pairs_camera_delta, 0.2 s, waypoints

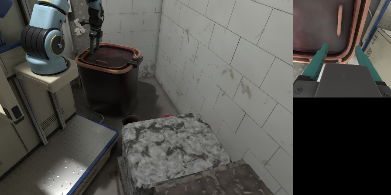R -334 -310 1246, -21 71 67, -30 61 -74, 62. Camera 702, 6 -77 -63

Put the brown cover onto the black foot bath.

position x=-2 y=-6 z=-35 rotation rx=-0.1 ry=-0.1 rz=+0.0 grip=+18
